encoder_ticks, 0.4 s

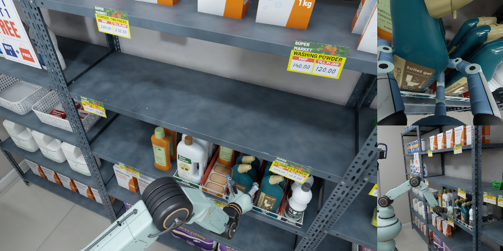R joints 35 51 98 -32 -53 107, 647 -348 111, 95 -18 -26, -18 -98 0, 77, tips 0 -101 137, 18 11 147, -14 10 147. Torso joints 313. Base. Camera -39 -377 1071, 66 30 -69, 41 -91 0
2451,2627,3168,1690,1449,3263,77,0,-101,137,18,11,147,-14,10,147,313,0,0,2048

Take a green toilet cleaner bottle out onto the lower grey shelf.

2451,2628,3167,1689,1449,3264,60,0,-75,147,18,11,147,-22,6,144,313,0,0,2048
